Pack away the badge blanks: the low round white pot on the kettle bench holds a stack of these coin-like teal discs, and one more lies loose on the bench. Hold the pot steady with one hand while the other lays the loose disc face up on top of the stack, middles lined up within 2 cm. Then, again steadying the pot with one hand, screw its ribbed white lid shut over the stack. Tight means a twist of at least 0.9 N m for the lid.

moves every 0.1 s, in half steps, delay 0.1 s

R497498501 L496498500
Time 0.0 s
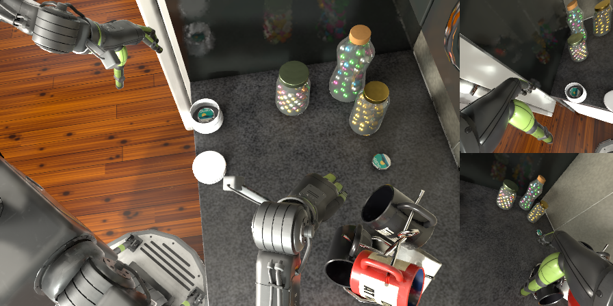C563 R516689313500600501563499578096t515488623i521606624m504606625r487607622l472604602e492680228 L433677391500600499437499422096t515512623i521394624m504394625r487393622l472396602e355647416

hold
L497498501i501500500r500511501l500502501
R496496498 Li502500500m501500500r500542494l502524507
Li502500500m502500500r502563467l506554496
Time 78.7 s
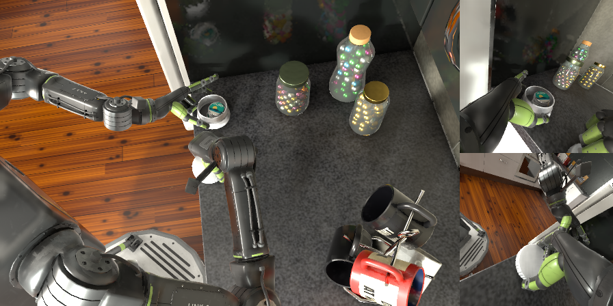C563 R464731356500600500433500574055t516499624i515595627m507543574r490540566l478540560e489708270 L463729389580553470460508409092t521480628i527354593m498395626r490459558l479460553e344703408

Rt500519501i500488502m500500498r500500497l501500498
Rt501530499i501474502m500500497
Rt501531498i501469501m500500497r500500497l501500497
Rt502531497i502469500m500500497r500500497
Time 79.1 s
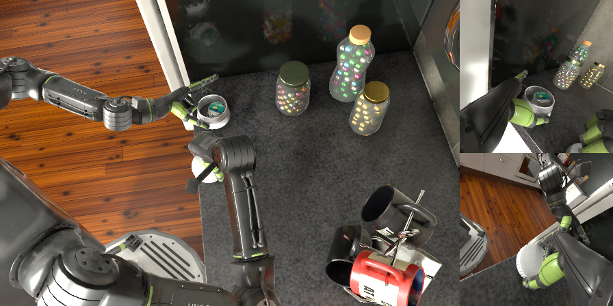C563 R464731356500600500433500574051t515503625i515595627m507543572r490540564l479540558e489708270 L463729389580553470460508409092t521480628i527354593m498395626r490459558l479460553e344703408

Rm500500497l501500498
Rt502532497m500500497r500500497l500500498
Ri501472500m500500497l500500498
Rm500500497r500501497l500500498
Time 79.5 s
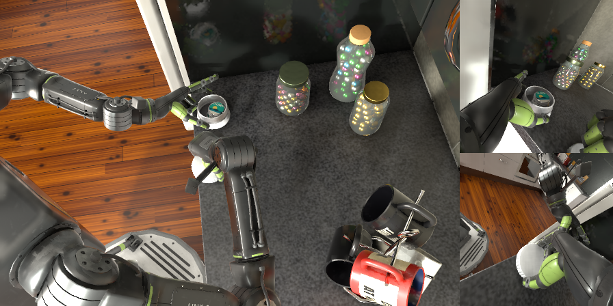C563 R464731355500600500433500574050t515503625i516593627m507543568r490540561l479540555e489708270 L463729389580553470460508409092t521480628i527354593m498395626r490459558l479460553e344703408

hold
Rm500500497r500501497l500501498
hold
hold
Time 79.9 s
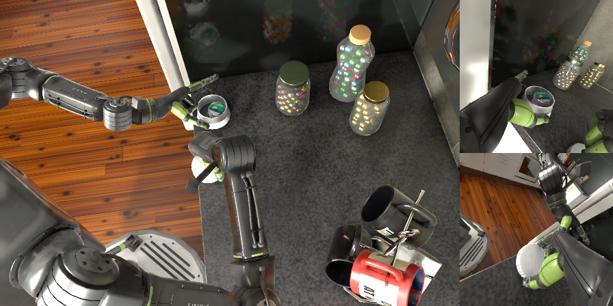C563 R464731355500600500433500574050t515503625i516593627m507543564r490541557l479540553e489708270 L463729389580553470460508409092t521480628i527354593m498395626r490459558l479460553e344703408

Rm500501499r500501499l500501499 Lt499490499m500507501
Lt501500500m500500501
Lt500502500m500501500
Lt500504499m500501500
Lt498511498i499509511m502501500r500500502l500500502
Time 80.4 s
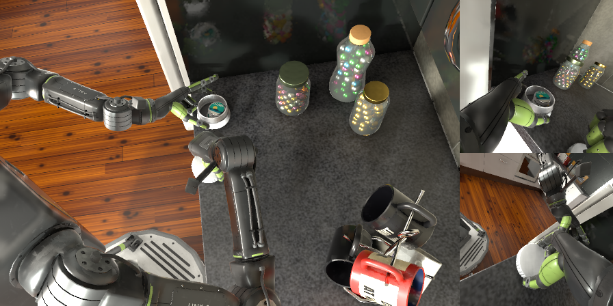C563 R464731356500600500433500574051t515503625i516593627m507544563r490542556l478541551e489708270 L463729390579553470460508409095t521483628i527354593m498393626r490459558l479460553e344703408

Lt496531494i498522522m505501500r500500503l500501502
Lt496531495i498526523m506500500r500500504l501502503
Lt496520496i498524516m505500499r500500504l501501503
Lt498505499i499517510m503500500
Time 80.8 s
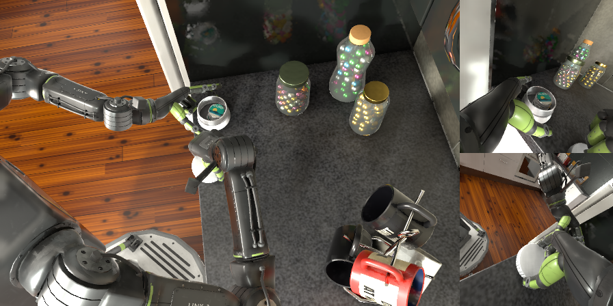C563 R464731356500600500433500574051t515503625i516593627m507544563r490542556l478541551e489708270 L463729389579553470460508409096t517512623i525378616m503394626r490459562l479461556e344703408

Li499511506m502500500r500500502l500500502
Rt503531497m500501500r499501499 Lt499498501i500507503r500500502
Ll500500501
Li500502501l500499501
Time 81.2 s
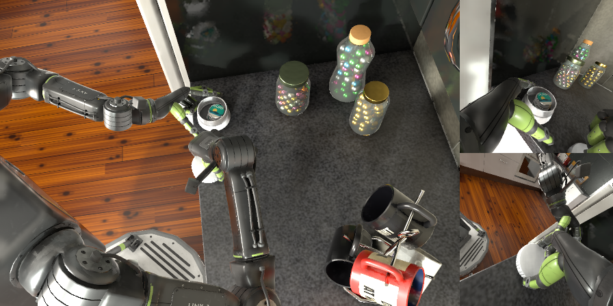C563 R464731356500600500433500574051t516503625i516593627m507545563r490542556l478541551e489708270 L463729389579553470460508409096t516513623i524394624m506394626r490459565l479462559e344703408

hold
L499498502
hold
L501498503
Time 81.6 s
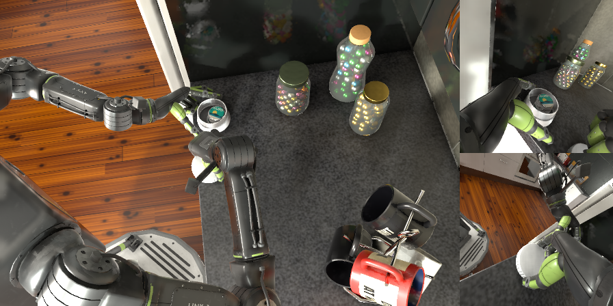C563 R464731356500600500433500574051t516503625i515593627m507545563r490543556l478542551e489708270 L463729390579553470460508409096t515512623i524394624m506394626r490459566l479461559e344703408

L500498504
L500496504497500501500
L500496504
L501498503
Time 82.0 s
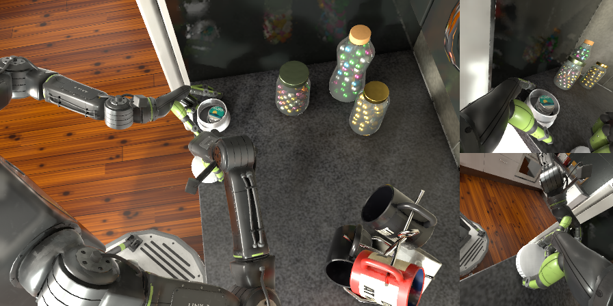C563 R464731356500600500433500574051t516503625i515593627m507545563r490543556l478542551e489708270 L464729391579553469460506408096t515512623i524394624m506394626r490459566l479461559e344702408

L499498502
L499498502
L500498504
L500498504
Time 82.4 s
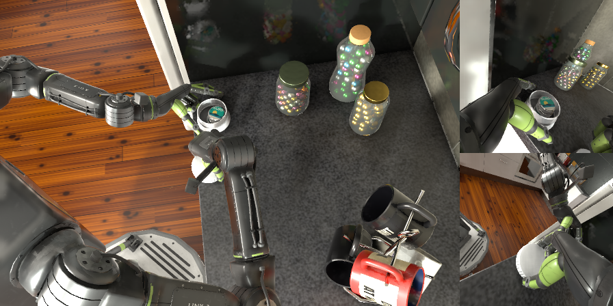C563 R464731356500600500433500574051t516503625i515593627m507545563r490543556l478542551e489708270 L464729391579553469460506408096t515512623i524394624m506394626r490459566l479461559e344702408

L501498503
L499498502
L499498502
hold
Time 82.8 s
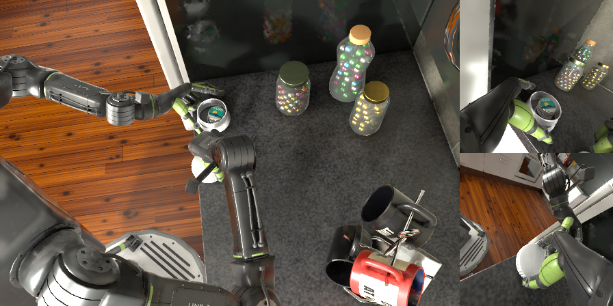C563 R464731356500600500433500574051t516503625i515593627m507545563r490543556l478542551e489708270 L465729392579553469460506408096t515512623i524394624m506394626r490459566l479461559e345702409

hold
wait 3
L499498497
hold
hold
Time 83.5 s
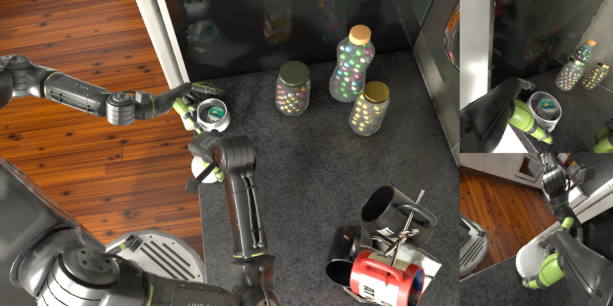C563 R464731356500600500433500574051t516503625i515593627m507545563r490543556l478542551e489708270 L465729392579553469460506408096t515512623i524394624m506394626r490459566l479461559e345702408

hold
L497498496t500495501i500505501m500505500
L498496495
L500496491t500494501i500506501
L501498489t500493501i500505500m500504500
L499498488t500494500i500505500m500504500
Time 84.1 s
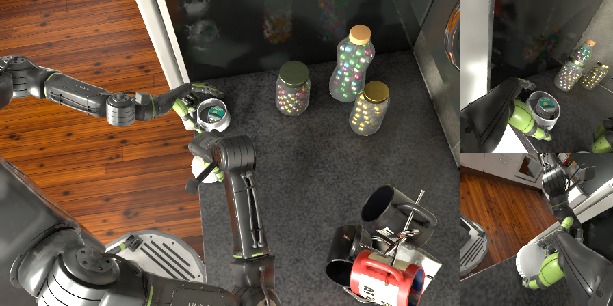C563 R464731356500600500433500574051t516503625i515593627m507545563r490543556l478542551e489708270 L465729392579553469460506408093t515507624i524400625m506398626r490459566l479461559e345702408

L499498488t500495500i500504500m500504500
L499498493503502499500t500496500i500504500m500505500
Lt500495500i500504500
L498498499500500500500t500495500i500504500m500505500
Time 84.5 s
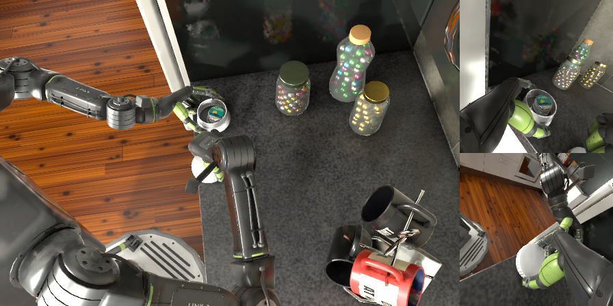C563 R464731356500600500433500574051t516503625i515593627m507545563r490543556l478542551e489708270 L465729389579553469460507409079t515499625i524407626m506404625r490459566l479461559e346703408

Lt500496500i500504500m500505500
Lt500501500i500499500m500505500
Lt500492500i500503500m500502499
Lt500482500i500507501m500505500r500500497l500500497
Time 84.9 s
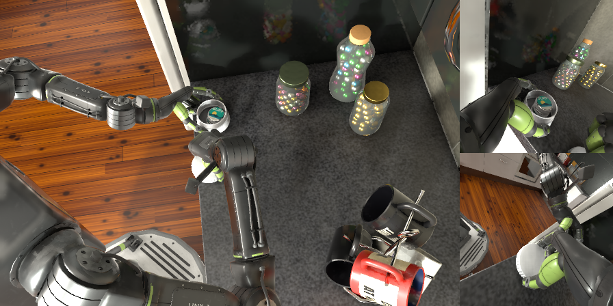C563 R464731356500600500433500574051t516503625i515593627m507545563r490543556l478542551e489708270 L465729389579553469460507409075t515498624i524409625m506408625r490459566l479461559e346703408

Lt501475498i499511500m500509499l501500497
Lt501478499m500510500r500500497
Lt501477498i499513500m500512499r500500497l501499498
Ll500500498
Lr500500497l500500498
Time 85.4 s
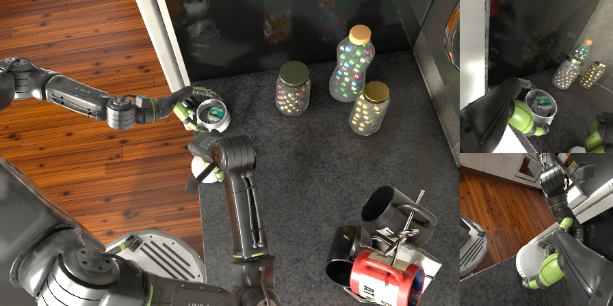C563 R464731356500600500433500574051t516503625i515593627m507545563r490543556l478542551e489708270 L465729389579553469460507409071t515494624i524410625m506408625r490459561l479460555e346703408

Li500497500l500500498
Li501491499
Li502491498
Lt500481499i503491498m500515499
Lt500483499i502491498m500517499
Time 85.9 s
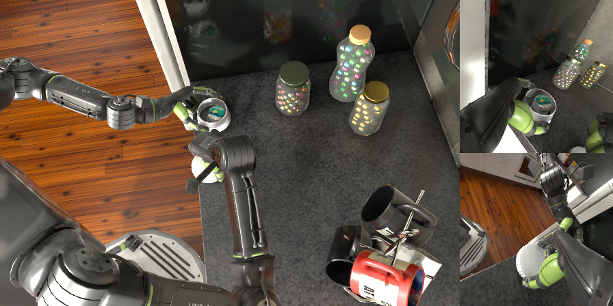C563 R464731356500600500433500574051t516503625i515593627m507545563r490543556l478542551e489708270 L465729389579553469460507409074t516491624i525401624m506404625r491459559l479460553e346703408

Li501491497
Li501491497
Li501491497
Li501491496
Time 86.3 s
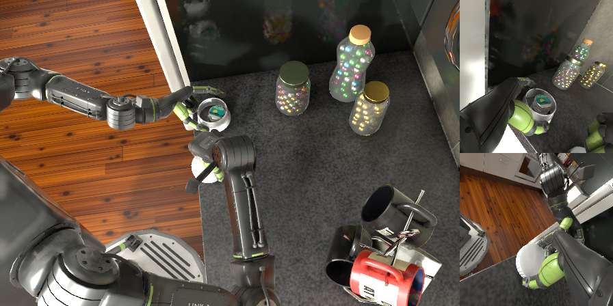C563 R464731356500600500433500574051t516503625i515593627m507545563r490543556l478542551e489708270 L465729389579553469460507409080t516491625i527389621m506405625r491459559l479460553e346703408

Lt499483499i501491496
hold
hold
Li496493495
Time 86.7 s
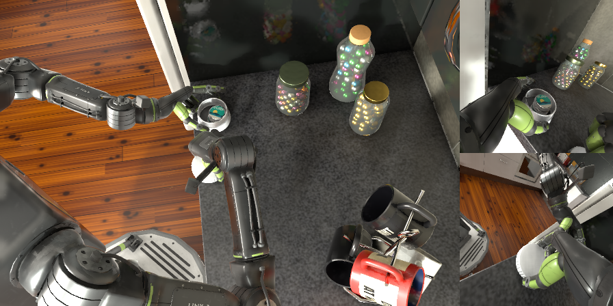C563 R464731356500600500433500574051t516503625i515593627m507545563r490543556l478542551e489708270 L465729389579553469460507409085t516492625i528379617m506405625r491459559l479460553e346703408

Li497496497
Li498495497
Li500494496
Rt501531497
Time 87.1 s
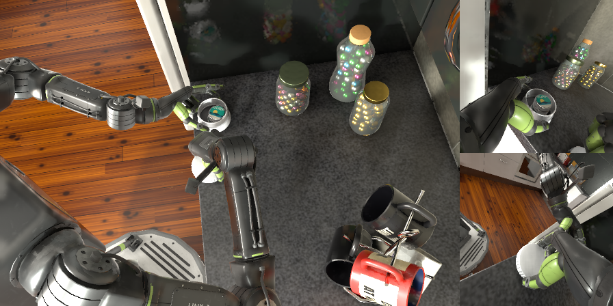C563 R464731356500600500433500574051t516503625i515593627m507545563r490543556l478542551e489708270 L465729389579553469460507409089t516491625i525371612m506405625r491459559l479460553e346703408

hold
Li500497497
hold
hold
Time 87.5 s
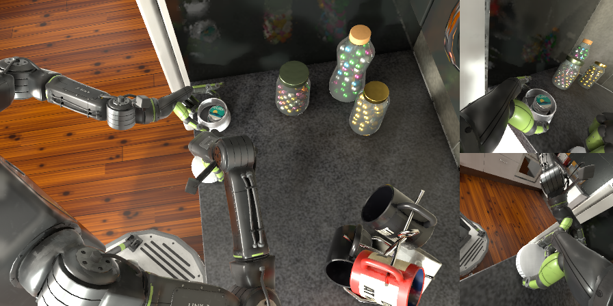C563 R464731356500600500433500574051t516503625i515593627m507545563r490543556l478542551e489708270 L465729389579553469460507409090t516492625i525369610m506405625r491459559l479460553e346703408

hold
R498490499
R499480502
R501466507
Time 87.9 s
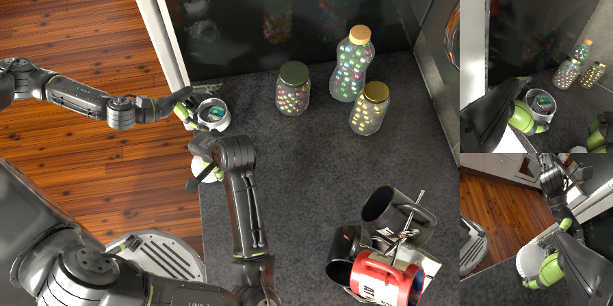C563 R465729356500600500433500574051t516503625i515593627m507545563r490543556l478542551e489707270 L465729389579553469460507409089t516491625i525369610m506405625r491459559l479460553e346703408

R500454516
R503446529
R502446542
R501456557
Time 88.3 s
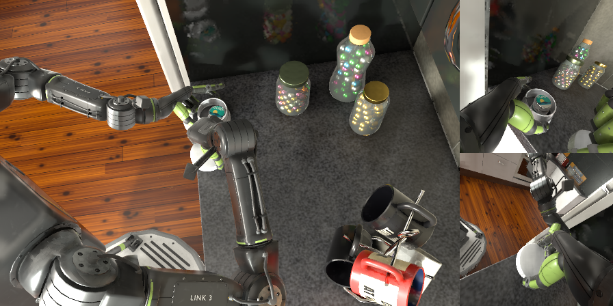C563 R465719362500600500433500574051t516503625i515593627m507545563r490543556l478542551e491704280 L465729389579553469460507409089t516491625i525369610m506405625r491459559l479460553e346703408

R501468569
R504480577
R505488580
R505496575500500500500
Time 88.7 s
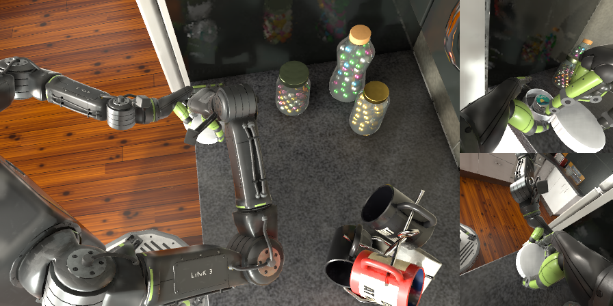C563 R467714378500600500433500574051t516503625i515593627m507545563r490543556l478542551e490700296 L465729390579553469460507409090t516492625i525369610m506405625r491459559l479460553e346703408

R502502567
R500506550
R501508532
R501508514
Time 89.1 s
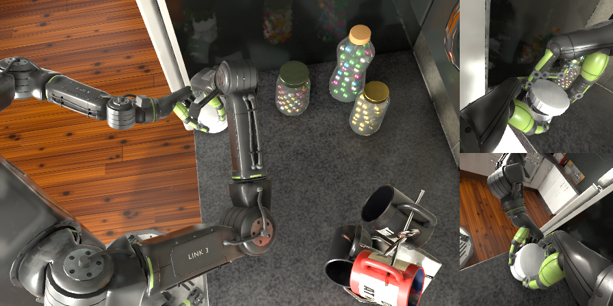C563 R467716390500600499433500574051t516503625i515593627m507545563r490543556l478542551e487698306 L465729390579553469460507409089t516491625i525369610m506405625r491459559l479460553e346703408

R501506503
hold
hold
hold
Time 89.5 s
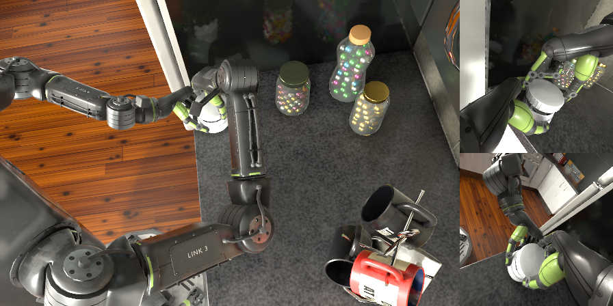C563 R468717390500600500433500574051t516503625i515593627m507545563r490543556l478542551e487698306 L465729390579553469460507409090t516491625i525369610m506405625r491459559l479460553e346703408

hold
R496500498
R496504498
R496508498
R497510496
R497508496
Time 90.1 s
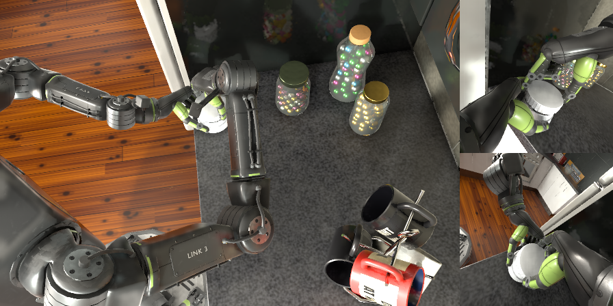C563 R467718390500600500433500574051t516503625i515593627m507545563r490543556l478542551e487699306 L465729390579553469460507409089t516491625i525369610m506405625r491459559l479460553e346703408

R498508499
R498508499
R498508499
R499508497
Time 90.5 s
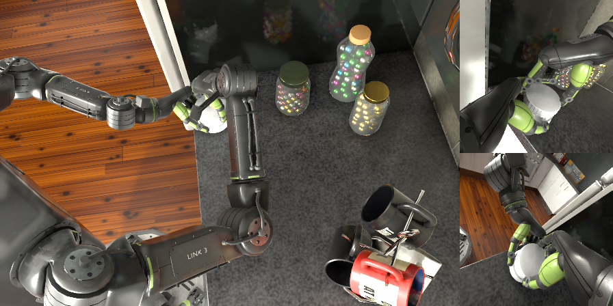C563 R467720390500600500433500574051t516503625i515593627m507545563r490543556l478542551e486700305 L465729390579553469460507409089t516491625i525369610m506405625r491459559l479460553e346703408

R499510497
R498498499
R498492499
hold
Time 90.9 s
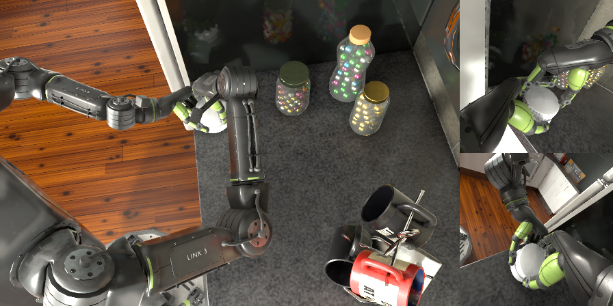C563 R467721390500600500433500574051t516503625i515593627m507545563r490543556l478542551e486700305 L465729390579553469460507409090t516492625i525369610m506405625r491459559l479460553e346703408

hold
hold
hold
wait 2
R499500497
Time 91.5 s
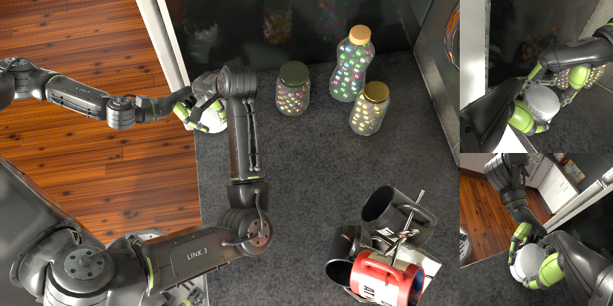C563 R467721390500600500433500574051t515503625i515593627m507545563r490543556l478542551e486700305 L465729390579553469460507409090t516492625i525369610m506405625r491459559l479460553e346703408

R499502497
R498502499
R498502499
R498504499
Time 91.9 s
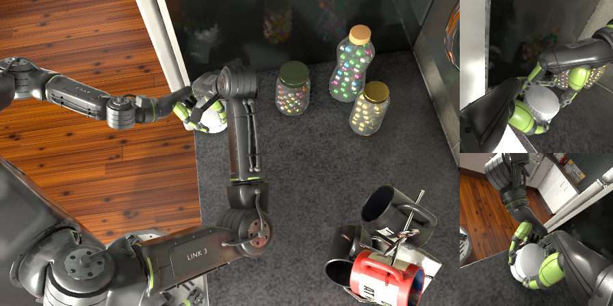C563 R467721390500600500433500574051t515503625i515593627m507545563r490543556l478542551e486701305 L465729390579553469460507409090t516491625i525369610m506405625r491459559l479460553e346703408

hold
R499502497
hold
R498500499
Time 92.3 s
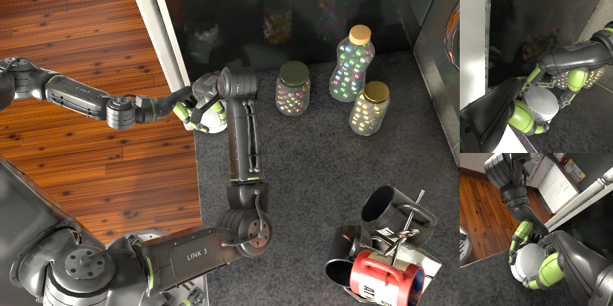C563 R467723390500600500433500574051t515503625i515593627m507545563r490543556l478542551e486701304 L465729390579553469460507409090t516492625i525369610m506405625r491459559l479460553e346703408

hold
hold
hold
R498498499500524500500
R498500499501560498500
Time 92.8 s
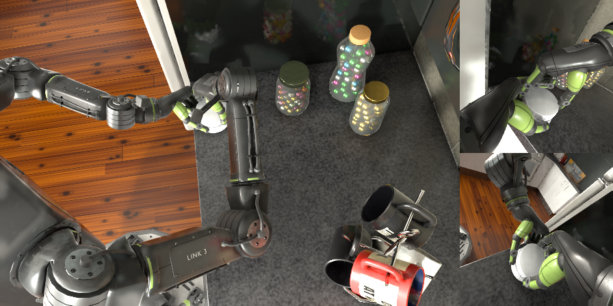C563 R467723390500600500434500576051t515503625i516593627m507545563r490543556l478542551e486701304 L465729390579553469460507409090t516491625i525369610m506405625r491459559l479460553e346703408

R499502497501584498500t504532497
R499502497500592500500
R499502497502594501500
R500502500500594500500
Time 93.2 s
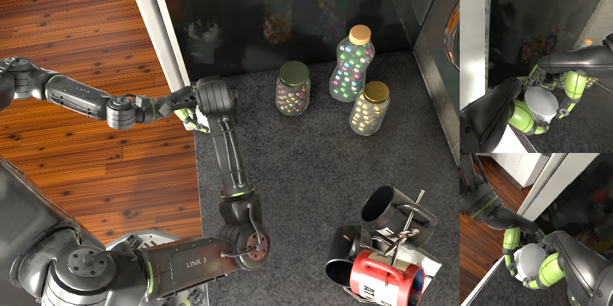C563 R467723390500600500489500599051t515503625i516593627m507545563r490543556l478542551e485706299 L465729390579553469460507409090t515491625i525368609m506405625r491459559l479460553e346703408

R500502500500592500500
R500502500500592500500
R499502497501570498500
R499502497499534497500
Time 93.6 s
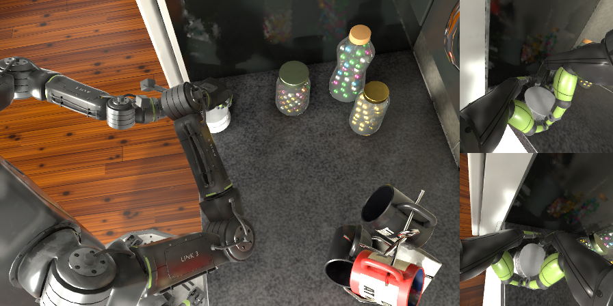C563 R467723390499600500552500585051t515503625i516593627m507545563r490543556l478542551e478711304 L465729390579553469460507409090t515491625i525369610m506404625r491459559l479460553e346703408

Rt507532497i500472500
hold
Rt509530498i499473501
Rt504514500i499487501
Rt499500500i501500500
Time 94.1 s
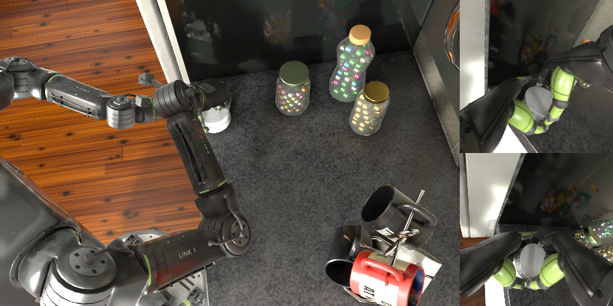C563 R467723390500600500558500581051t513503625i516594627m507545563r490543556l478542551e476711306 L465729390579553469459507409090t515491625i525369610m506404625r491459559l479460553e346703408

Rt499498500i500502500
Rt500496500i500504499
Rt502491500i499506499m500499503r500499502l500499502
Rt504490499i499508497m500498507r500499503l501497503
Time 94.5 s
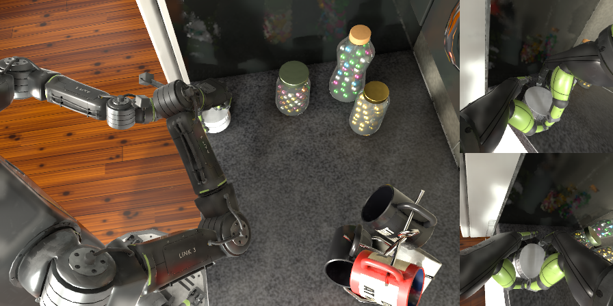C563 R467724390500600500559500581057t511499624i517597626m507545563r490543556l478542551e475712306 L465729390579553469460507409090t516491625i525369610m506405625r491459559l479460553e346703408

Rt505491499i499504499m500498507r500498507l501498505
Rt505493498i499500500m500500507r500500505l501499503
Ri499498501r500500503
R498498499500498500500t504497499m500500503r500500502l500500502
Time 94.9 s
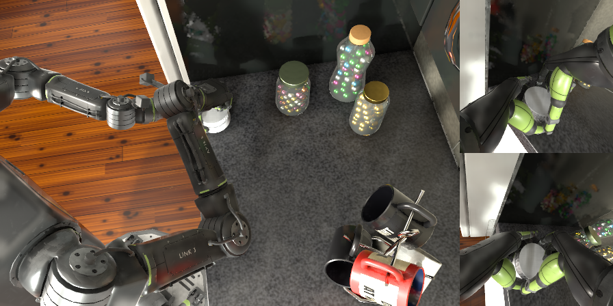C563 R467724390500600500559500581068t514489623i516602625m507543572r490541562l479539556e475712306 L465729390579553469460507409090t515491625i525369610m506405625r491459559l479460553e346703408

R498498499500486500500t504499500r500500502
R500498500500470500500t503501500r500500502
R501498498502448501500t500503501i500501500r500500502l501500502
R499498497502424501500t498503502
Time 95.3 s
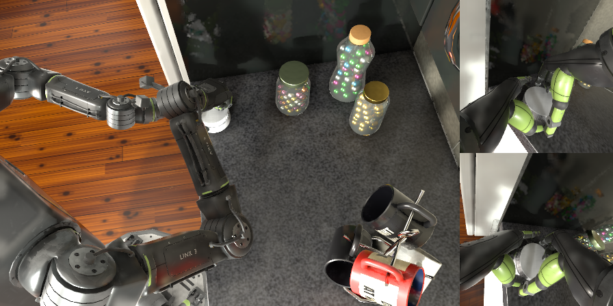C563 R467724390500600499545501589069t518488623i515601625m507543574r490541564l478539558e479711303 L465729390579553469460507409090t516491625i525369609m506405625r491459559l479460553e346703408

R499498497500404500500t497503501m500500501
R500496500500392500500r500499501
R496498500499396502500
R489502499498406504500i505499501
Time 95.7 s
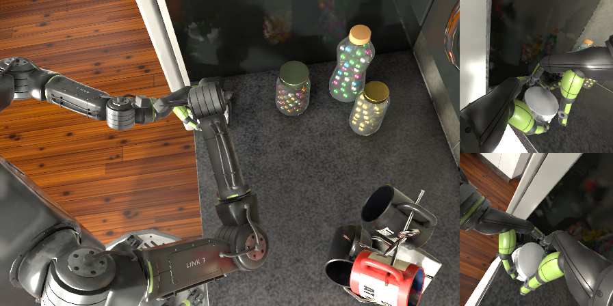C563 R469723390501600500478500597066t515491624i510602624m507543574r490540566l479539559e486704300 L465729390579553470461507408090t516491625i525368609m505405625r491459559l479460553e345704407

R491504500499426502500i505501500
R498498499501448503500i503502500
R499496497500470500500i500503499
hold
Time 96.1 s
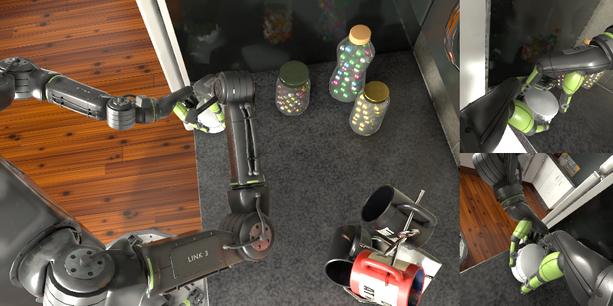C563 R467724390500600500437500578064t515492624i516598626m507543575r490540566l479539559e487701303 L465729390579553469460507409090t516491625i525368609m506405625r491459559l479460553e346703408

R499498497500498500500
hold
R498498499t500501500i499502499
Rt500507501i499498500
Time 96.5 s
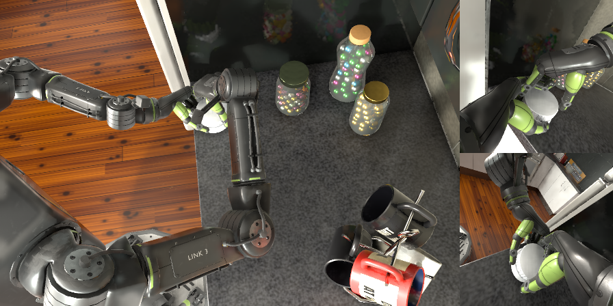C563 R467724390500600500433500574064t515492624i515599626m507543575r490540566l479539559e487700304 L465729390579553469460507409090t516491625i525368609m506405625r491459559l479460553e346703408

hold
Rt500505500i500504499
Rt500503499i500507498
Rt500505501i500498501m500500499
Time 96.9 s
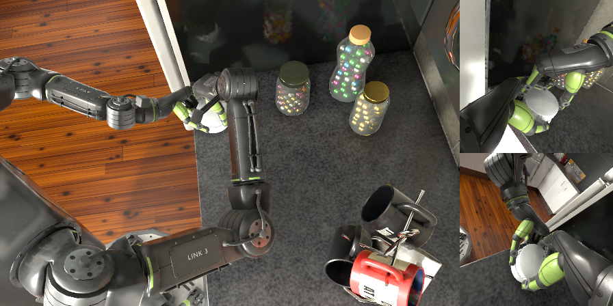C563 R467724390500600500433500574057t515498625i515597626m507543575r490540566l479539559e487700304 L465729390579553469460507409090t516491625i525368609m506405625r491459559l479460553e346703408

Rt501518502i501483503m500500497r500500497l500500498
Rt501530500i501470502
Rt501531499i501471501m500500497r500500497l501500497
Rt501531498m500500497r500500497l501501497
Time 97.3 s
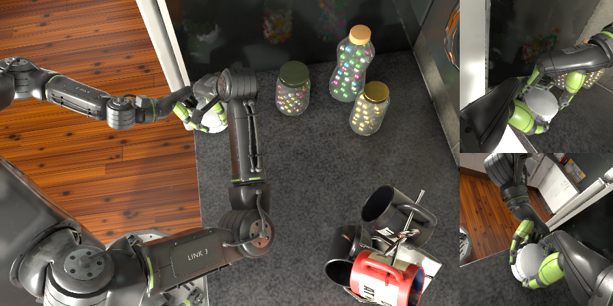C563 R467724390500600500433500574051t515502625i515592627m507543571r490540563l479539557e487700304 L465729390579553469460507409090t516491625i525368609m506405625r491459559l479460553e346703408

Rm500500497
Rm500500497r500500497l500500498
Rm500500497r500500497l500500498
R498498499500524500500
R499498497500562500500m500500497r500501497l500501498
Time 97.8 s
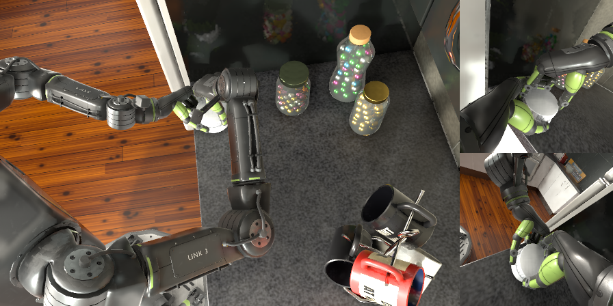C563 R467724390500600500434500576051t515502625i515592627m507543567r490540559l479540554e487700303 L465729390579553469460507409090t516491625i525368609m506405625r491459559l479460553e346703408

R499498497500586500500e491530470
R501498498501592498500
R500498500501592498500m500501498r500501499l500501499
R498498499500592500500
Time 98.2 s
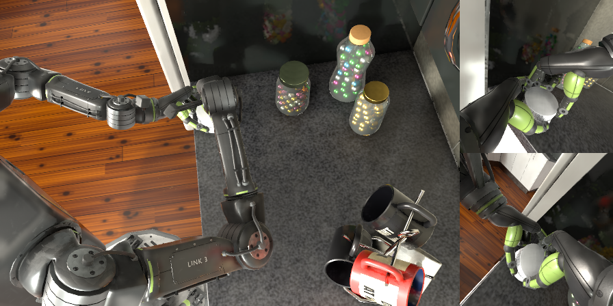C563 R467724390500600499481501598050t514502625i515592627m507543565r490541557l478540552e486705299 L465729389579553469460507409090t516491625i525368609m506405625r491459559l479460553e346703408

R500496500500594500500
R500496500501594498500t504531498m500501499r499501499
R498496499501570498500
R498496499501532498500
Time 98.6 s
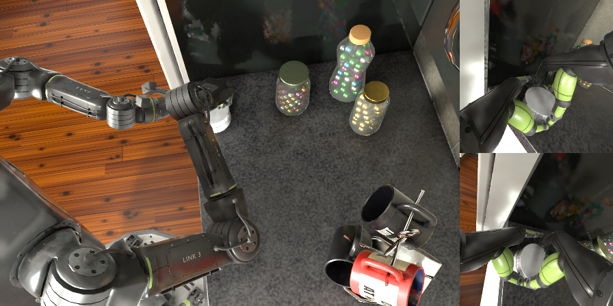C563 R467724390500600500547501588051t513502625i516592627m507545563r490542556l478541551e479710304 L465729389579553469459507409090t516491625i525368609m506405625r491459559l479460553e346703408

Rt508530498r500501499 Li501497497
Lt500486499
Rt510531498
R499498497500500500500 L499498497500500500500
